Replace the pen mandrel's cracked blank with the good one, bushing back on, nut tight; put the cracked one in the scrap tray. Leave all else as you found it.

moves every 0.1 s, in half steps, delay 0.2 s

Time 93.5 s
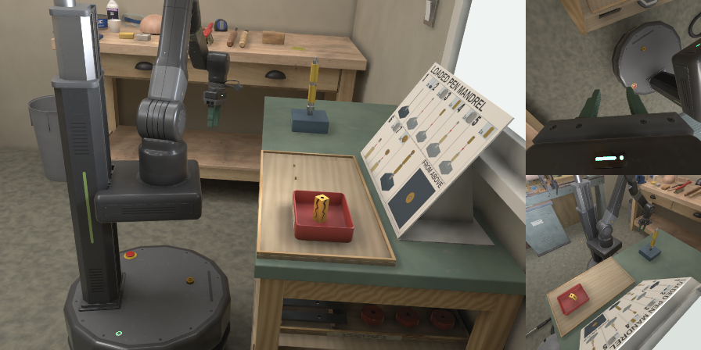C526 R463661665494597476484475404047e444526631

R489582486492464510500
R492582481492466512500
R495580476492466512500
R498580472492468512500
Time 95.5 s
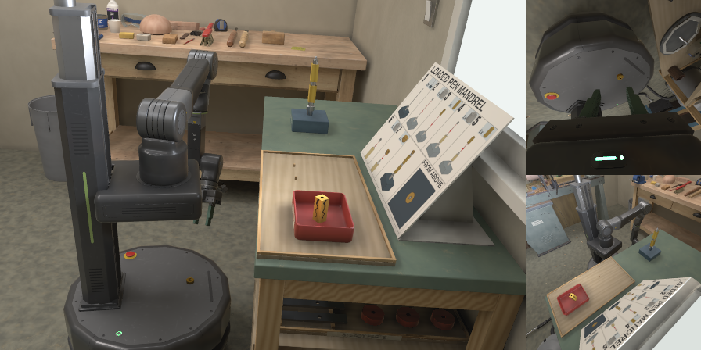C526 R459740616488579439589481458047e454605679

R487544425494478522500
R489536433496480519500
R490528441497482515500
R493522453496486513500
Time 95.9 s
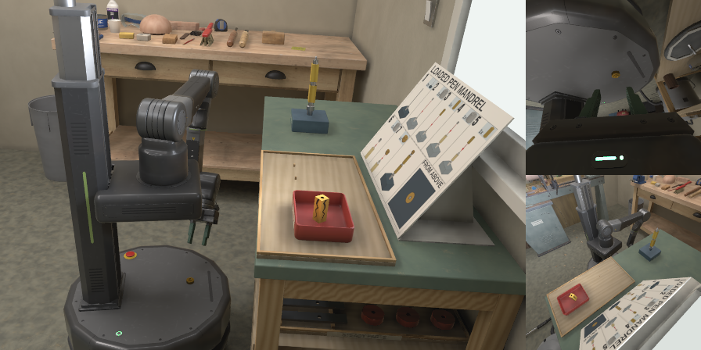C526 R456749602487575435596492472047e455622680

R494516460496490511500
R497510474499492506500
R497506484501496504500
R498502492
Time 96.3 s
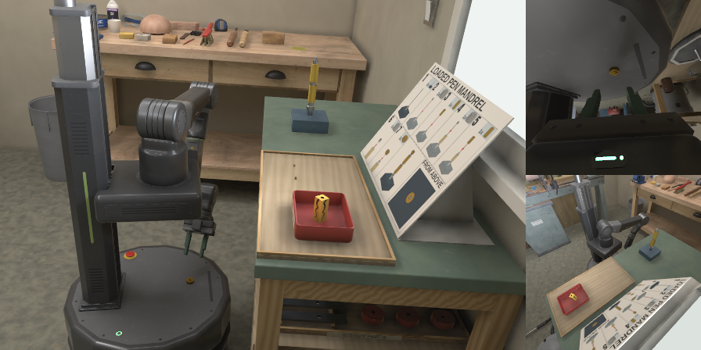C526 R455752593487572432598500481047e454630679

hold
hold
hold
hold
R501508494500498500500
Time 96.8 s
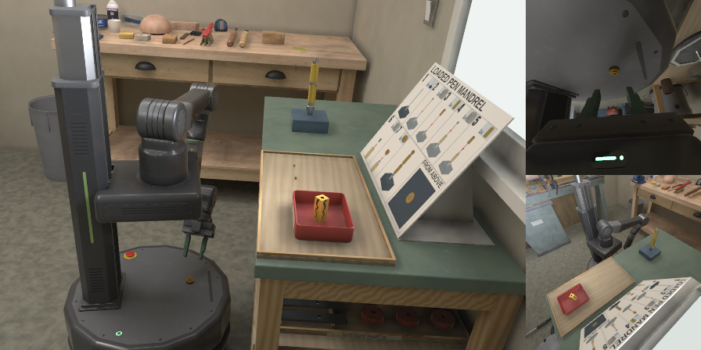C526 R455753593486572432598500480047e454631679

R500518488500498500497
R498530482
R499538476
R501542473
R501540473500500500500
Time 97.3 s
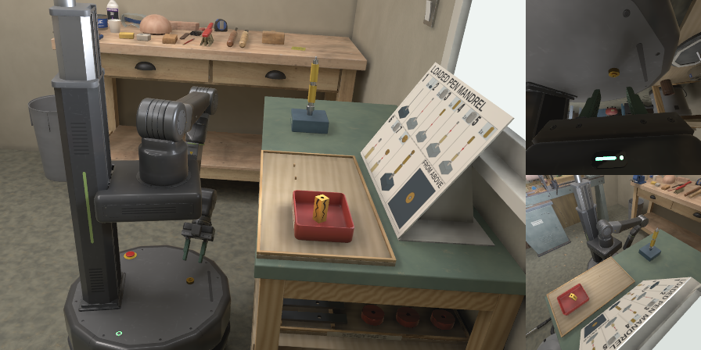C526 R455757590487572432598500481047e454638678

R500532480
R500520488
R501508496
R500502498
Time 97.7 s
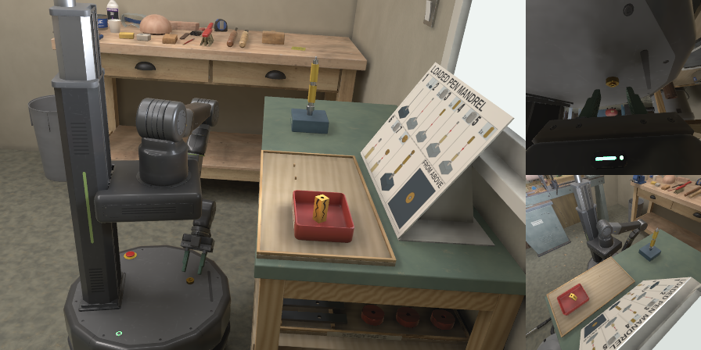C526 R455765585487572432598500481047e456646676

R500500498
hold
hold
R498504492
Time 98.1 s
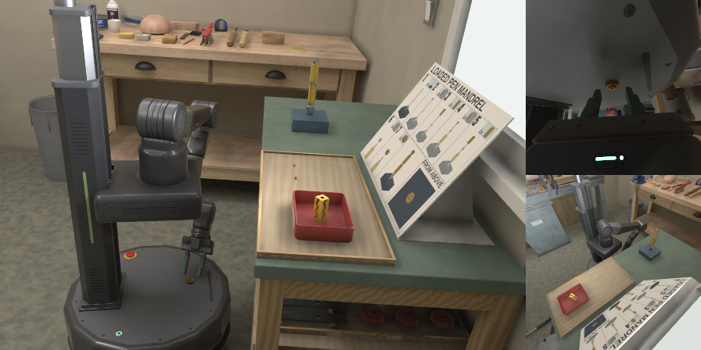C526 R455766585487572432598500481044e456647676

R497508484
R495510483500500498500
R495512487
R498512490
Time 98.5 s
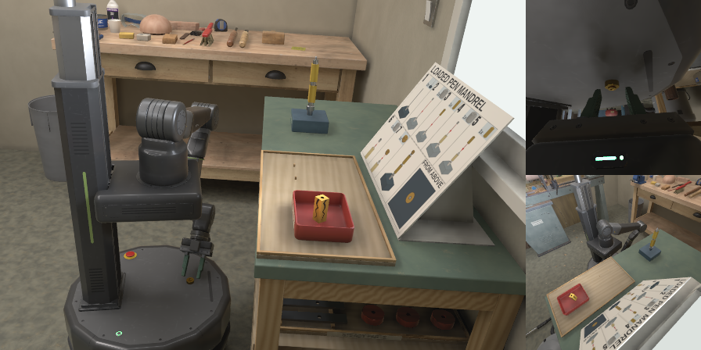C526 R454767582487572432598499481044e455649675

R499510496500500500460
R500506500500500500460
R500502500500500500460
hold
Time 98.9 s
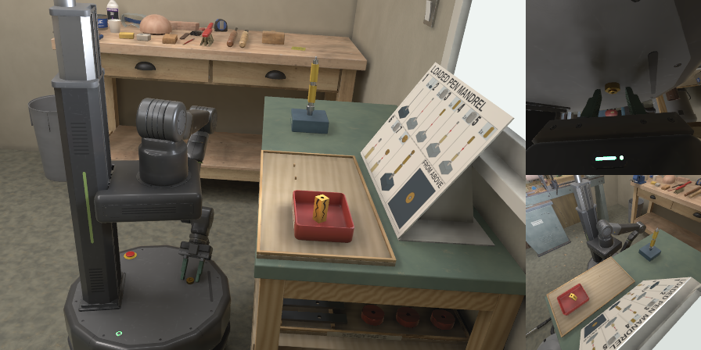C526 R454769581488572431598499481038e454652674

R500500500500500500472
hold
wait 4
R501490506
R503478514502500502500
